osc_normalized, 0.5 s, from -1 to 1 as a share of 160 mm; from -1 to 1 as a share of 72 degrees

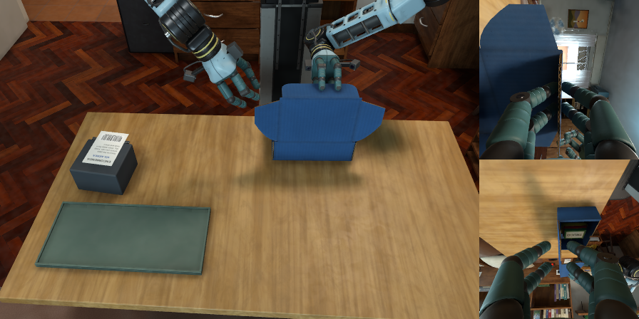R 565 -140 220, -2 57 -82, -100 1 3, 22, tips 19 -19 132, 19 19 131, -19 19 131, -19 -19 131. L 522 49 198, 100 0 4, -4 1 100, 0, tips 19 10 131, 19 -7 130, -19 -7 130, -19 10 131. Base. Camera 1323 -124 802, -69 -4 -73, -3 100 -2

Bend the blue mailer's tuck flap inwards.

[0.000, 0.000, 0.000, 0.000, 0.000, 0.000, 0.59, 0.000, 0.000, 0.000, 0.000, 0.000, 0.000, 0.000, 0.000, 0.000, 0.000, 0.000, 0.000, 0.025, 0.002, 0.132, 0.002, 0.366, 0.003, 0.61, 0.000, 0.071, 0.003, 0.000, -0.064, 0.007, 0.000, -0.063, 0.007, 0.000, 0.071, 0.004, 0.000, 0.000, 0.000]
